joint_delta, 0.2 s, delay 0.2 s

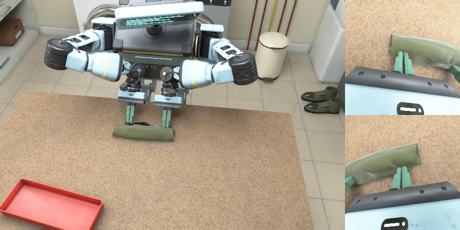R joints 147 19 -110 138 57 -89 -55, 442 -66 28, 68 -2 -73, -3 -100 0, 2. L joints 146 26 -111 140 54 -87 -61, 451 90 28, 68 -1 -73, -1 -100 0, 3. Torso joints 276. Base. Camera 1357 225 995, -70 -8 -70, -12 99 1

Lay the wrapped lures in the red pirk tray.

R498499499498499501500514 L498499499501497499501513 B500500500
